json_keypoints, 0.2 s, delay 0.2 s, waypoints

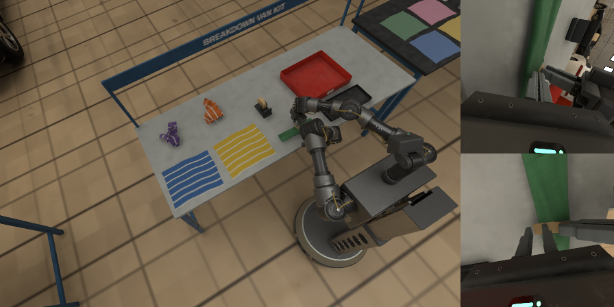R 646 -12 31, 0 0 -100, -100 -1 0, 20. L 593 -12 33, 85 1 -53, 53 1 85, 1. Base. Camera 15 696 1407, 43 -15 -89, -48 -87 -9
{"right": {"points": [646.5, -12.1, 151.2, 666.3, -11.7, 31.1, 626.3, -12.2, 31.2]}, "left": {"points": [491.8, -13.3, 96.7, 599.2, -11.6, 42.1, 587.8, -11.8, 23.9]}, "base": [0.0, 0.0, 0.000]}

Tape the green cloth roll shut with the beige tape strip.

{"right": {"points": [645.9, -12.6, 144.9, 666.5, -11.8, 25.0, 626.5, -12.1, 24.8]}, "left": {"points": [492.3, -13.3, 98.0, 598.7, -11.7, 41.7, 587.9, -11.9, 24.8]}, "base": [-0.6, 0.0, 0.000]}
